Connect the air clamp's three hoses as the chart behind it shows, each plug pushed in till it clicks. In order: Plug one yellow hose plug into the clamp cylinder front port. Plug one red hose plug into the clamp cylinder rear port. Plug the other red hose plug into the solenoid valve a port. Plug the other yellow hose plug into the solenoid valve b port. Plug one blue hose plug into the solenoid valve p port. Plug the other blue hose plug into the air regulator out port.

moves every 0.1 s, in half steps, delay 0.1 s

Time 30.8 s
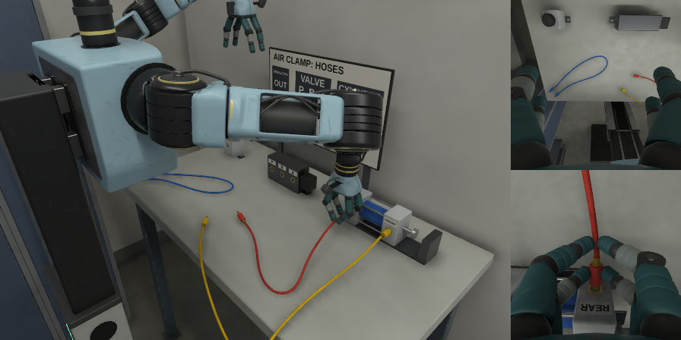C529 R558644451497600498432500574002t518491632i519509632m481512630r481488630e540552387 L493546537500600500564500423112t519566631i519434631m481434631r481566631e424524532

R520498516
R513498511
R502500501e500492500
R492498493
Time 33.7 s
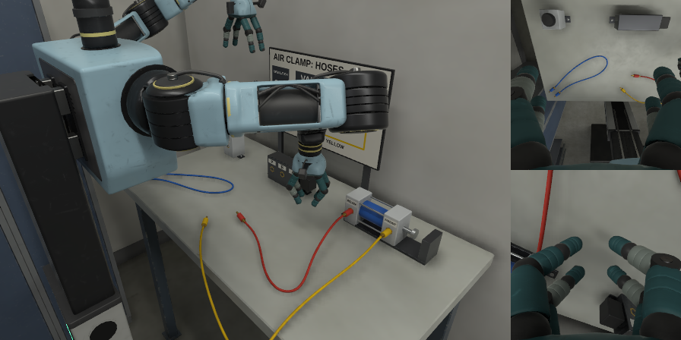C529 R532631454500600498404501527025t518479631i519521631m481521631r481479631e541543387 L493546538500600500564500423112t519566631i519434631m481434631r481566631e424524532

R349500520501416503500e487498574
R353510522501418503500
R362526521502420501500
R385538517501430503500
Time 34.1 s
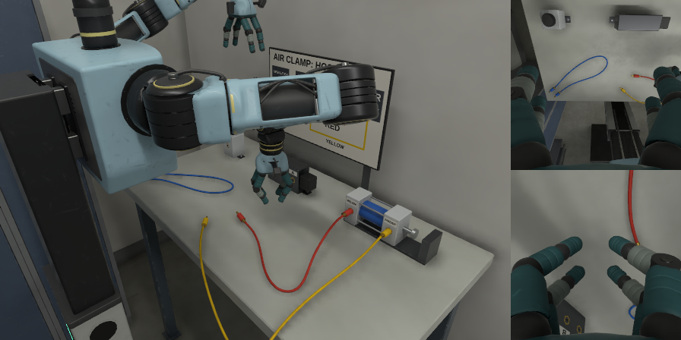C529 R508631458501600499402501480025t518479631i519521631m481521631r481479631e539543397 L493546538500600500564500423112t519566631i519434631m481434631r481566631e424524532

R415540509501446503500
R449530504501466503500
R475518499502482501500
hold
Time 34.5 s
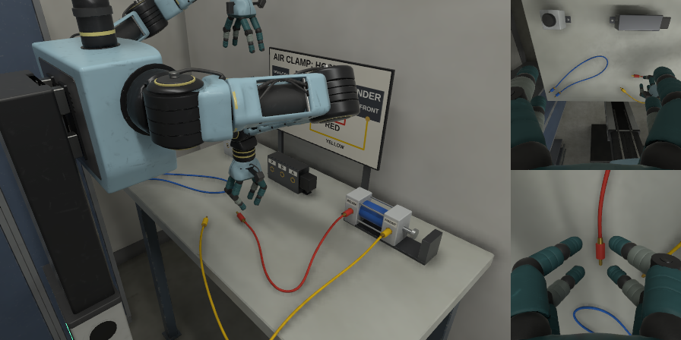C529 R493637461500600499414500449025t518479631i519521631m481521631r481479631e535547408 L493546538500600500564500423112t519566631i519434631m481434631r481566631e424524532

hold
hold
hold
hold
hold
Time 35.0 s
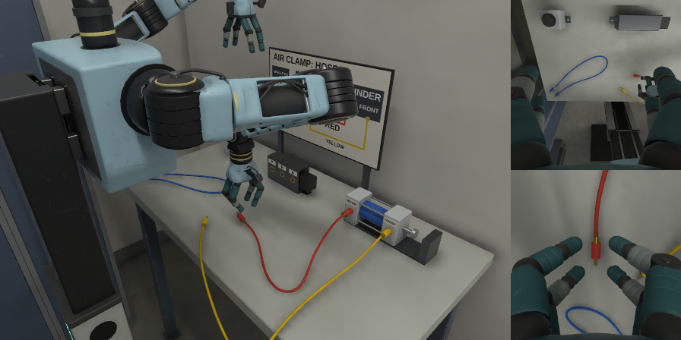C529 R491638461500600500416500446025t518479631i519521631m481521631r481479631e535548409 L493546538500600500564500423112t519566631i519434631m481434631r481566631e424524532

R500500496
hold
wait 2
R499506497
R498516499500502500500
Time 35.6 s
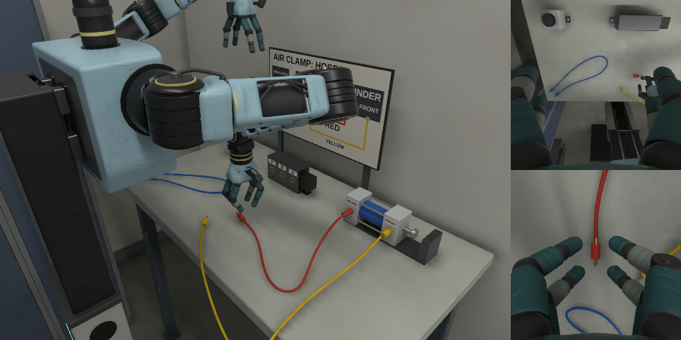C529 R492638461500600500416500446025t518479631i519521631m481521631r481479631e535548409 L493546538500600500564500423112t519566631i519434631m481434631r481566631e424524532

R498536499
R498552499500504500500
R500564500502504501500
R498566499t500505500i500495500m500495500r500506500
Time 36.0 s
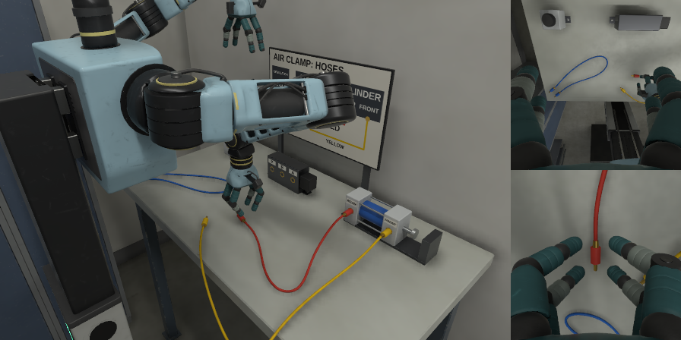C529 R491643461500600500415500447025t518479631i519521631m481521631r481479631e534550410 L493546538500600500564500423112t519566631i519434631m481434631r481566631e424524532

R498554499
R499538497t500505500m500495500r500506500
R499522497t500505500i500495500m500494500r500506500
R499510497t500505500i500495500m500495500r500506500
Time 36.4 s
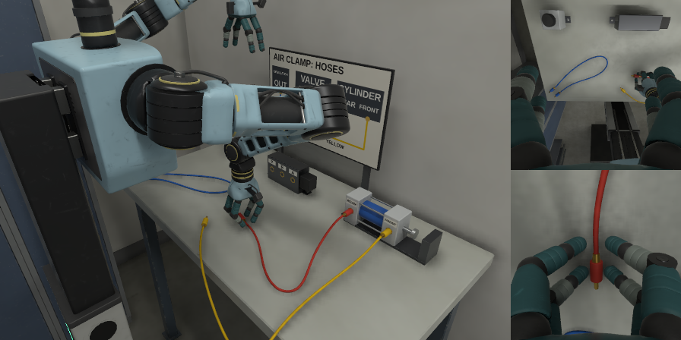C529 R491652461500600500414500448017t518484631i519517631m481517631r481484631e533556411 L493546538500600500564500423112t519566631i519434631m481434631r481566631e424524532

Rt500505500m500499500r500501500
Rt500505500i500495500
Rt500505500i500495500
Rt500505500i500495500
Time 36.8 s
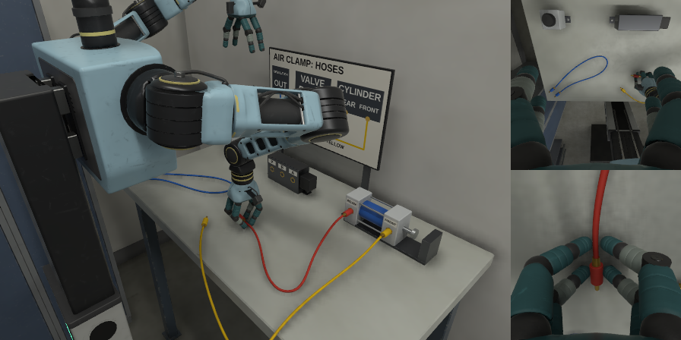C529 R491653461500600501414500448006t518489631i519512631m481515632r481486632e532557411 L493546538500600500564500423112t519566631i519434631m481434631r481566631e424524532

Rt500505500i500495500
Rt500506499i500494499
Rt500503499i500497499m500498499r500502499
Rt500513493i500481491m500481492r500519492
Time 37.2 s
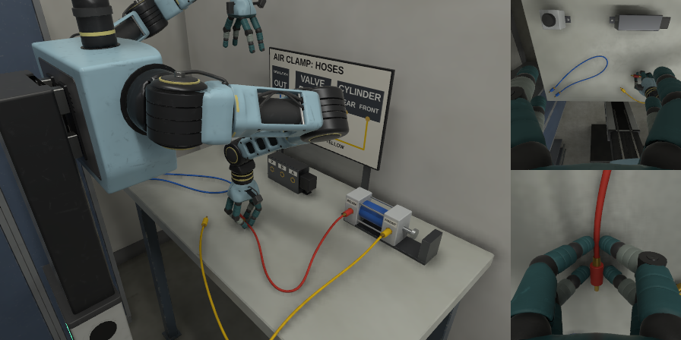C529 R491653461500600500414500448003t518491632i519511632m481516632r481486632e532557411 L493546538500600500564500423112t519566631i519434631m481434631r481566631e424524532

Rt500523486i500467479m500467481r500533481
Rt500530480i500458467m500458471r500541470
hold
Ri500459468m500460471
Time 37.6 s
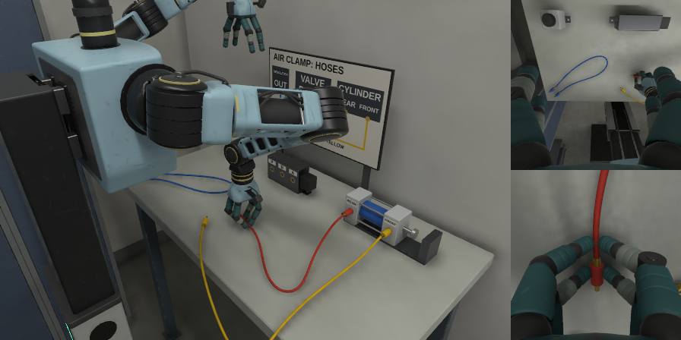C529 R491653461500600500414500448002t518491632i519510631m481513631r481488631e532557411 L493546538500600500564500423112t519566631i519434631m481434631r481566631e424524532

hold
R499500497
R501490498
R502476501500506500500
R506450507500526500500e508470495
R508428512498548499500
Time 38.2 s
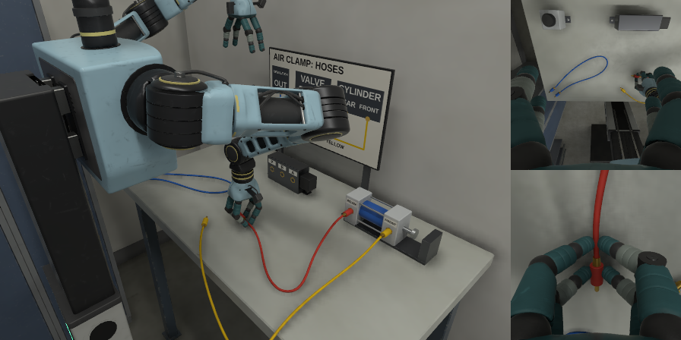C529 R492652461500600500414500450002t518491632i519509631m481513631r481488631e533556411 L493546538500600500564500423112t519566631i519434631m481434631r481566631e424524532

R514414520498570499500
R522414532498582499500
R535430549498588499500
R544450564498590499500
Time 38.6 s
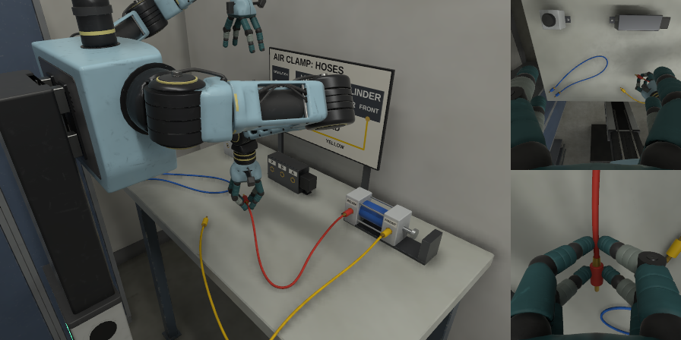C529 R494639465500600500401500485002t518491632i519509631m481513631r481488631e534551409 L493546538500600500564500423112t519566631i519434631m481434631r481566631e424524532

R552474573497590501500e485504529
R557494577497592501500e481510533
R558512577500592500500
R560526574500590500500
